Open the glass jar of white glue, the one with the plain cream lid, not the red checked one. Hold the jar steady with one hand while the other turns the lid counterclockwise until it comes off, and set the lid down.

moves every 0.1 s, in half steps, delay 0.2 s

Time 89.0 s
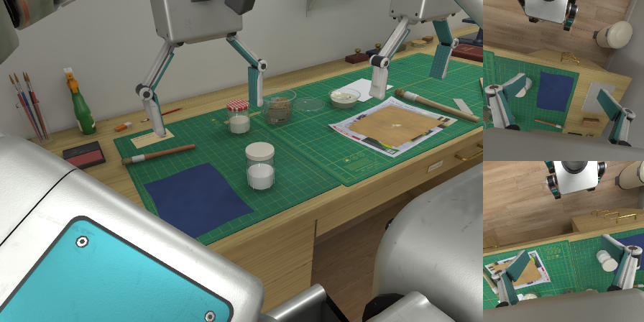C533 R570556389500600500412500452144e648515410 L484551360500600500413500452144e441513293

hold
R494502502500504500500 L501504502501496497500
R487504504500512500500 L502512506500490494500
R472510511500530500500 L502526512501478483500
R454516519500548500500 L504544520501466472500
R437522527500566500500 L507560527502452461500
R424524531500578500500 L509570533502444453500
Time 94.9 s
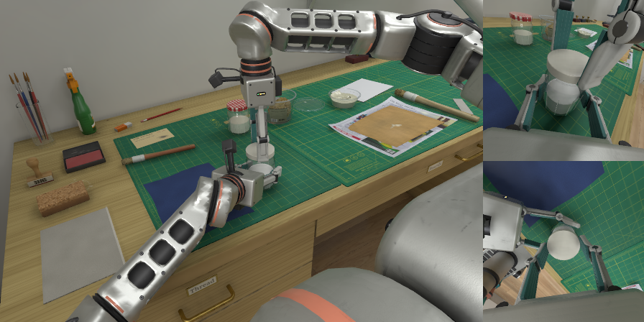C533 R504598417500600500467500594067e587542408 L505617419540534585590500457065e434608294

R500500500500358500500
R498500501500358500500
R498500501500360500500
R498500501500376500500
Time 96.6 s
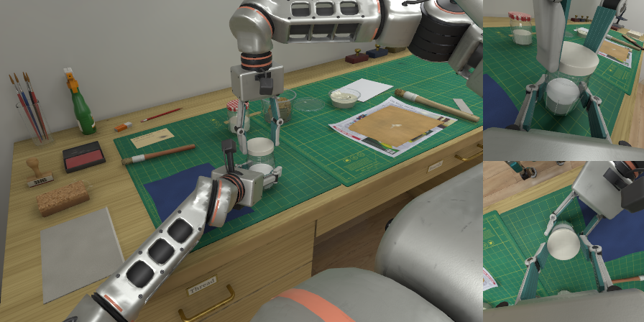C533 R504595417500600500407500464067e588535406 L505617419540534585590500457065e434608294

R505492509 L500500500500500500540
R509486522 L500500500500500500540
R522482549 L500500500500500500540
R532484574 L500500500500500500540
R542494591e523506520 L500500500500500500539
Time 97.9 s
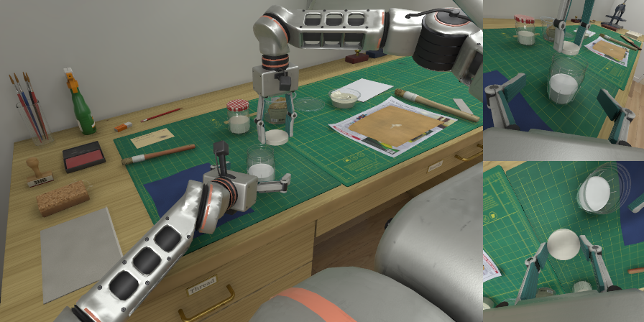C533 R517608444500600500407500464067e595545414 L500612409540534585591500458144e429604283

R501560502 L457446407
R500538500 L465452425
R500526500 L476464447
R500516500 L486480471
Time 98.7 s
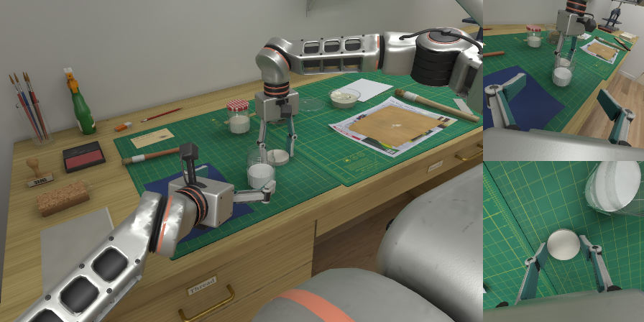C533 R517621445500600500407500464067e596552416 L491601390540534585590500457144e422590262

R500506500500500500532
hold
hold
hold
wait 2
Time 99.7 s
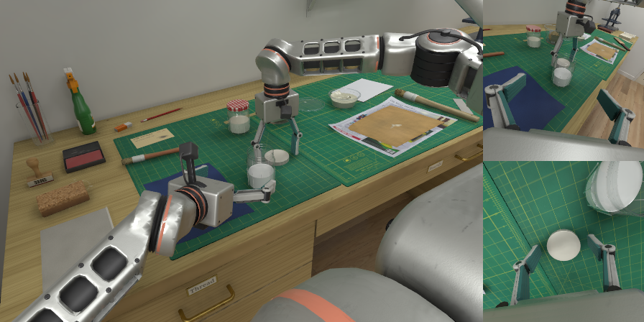C533 R517621445500600500407500464100e596552416 L491601390540534585590500457144e422590262

R500400500
R500382500
R499378498
R499396498
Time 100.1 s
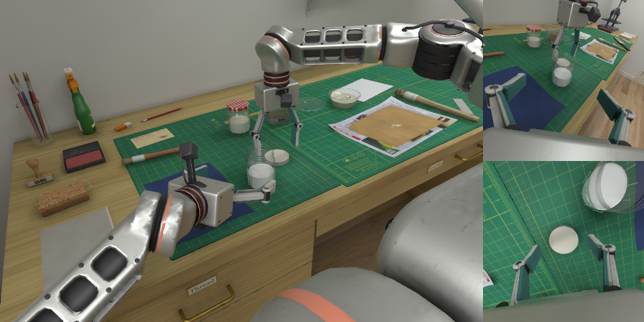C533 R517610445500600500407500464100e596544414 L491601390540534585590500457144e422590262

R499422498
R500454500
hold
R500492500
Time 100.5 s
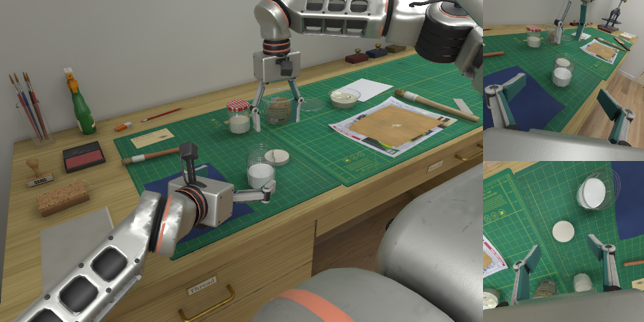C533 R517593445500600500407500464100e594536410 L491601390540534585590500457144e422590262

hold
hold
hold
hold
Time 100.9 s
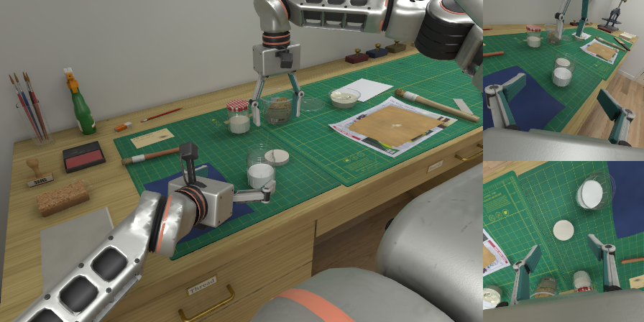C533 R517592445500600500407500464100e593536410 L491601390540534585590500457144e422590262

hold
hold
hold
hold
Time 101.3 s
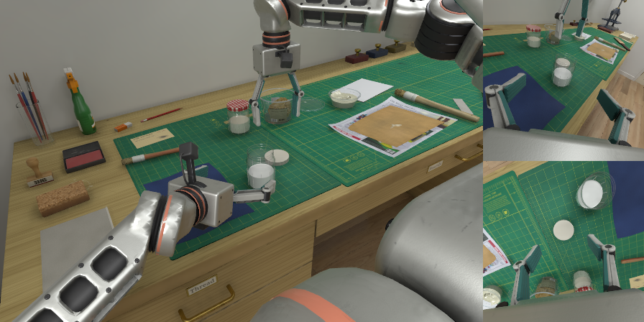C533 R517592445500600500407500464100e593536410 L491601390540534585590500457144e422590262

hold
hold
hold
hold
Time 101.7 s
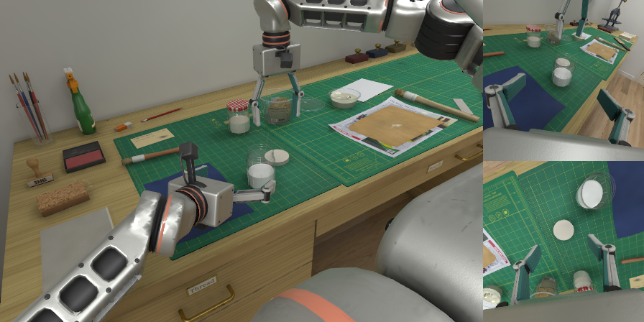C533 R517592445500600500407500464100e593536410 L491601390540534585590500457144e422590262

done
